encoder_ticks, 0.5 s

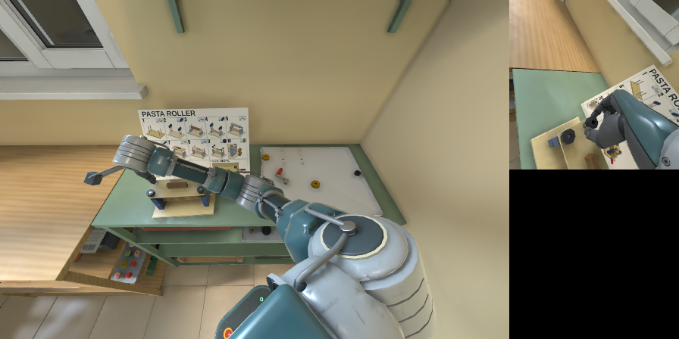R joints 47 12 -42 95 15 -93 40, 618 6 142, 3 -1 -100, 100 4 3, 9, tips 16 31 124, 15 64 125, 6 45 63, -10 43 56, -22 42 51. Torso joints 720. Base. Head -39 50. Camera 114 -50 617, 50 -40 -77, -63 -78 0
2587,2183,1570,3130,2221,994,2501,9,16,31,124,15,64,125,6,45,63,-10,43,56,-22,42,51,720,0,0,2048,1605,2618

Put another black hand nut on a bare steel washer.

2582,2185,1571,3120,2219,1009,2497,0,17,43,120,17,53,121,7,45,63,-10,44,56,-21,41,51,720,0,0,2048,1605,2618
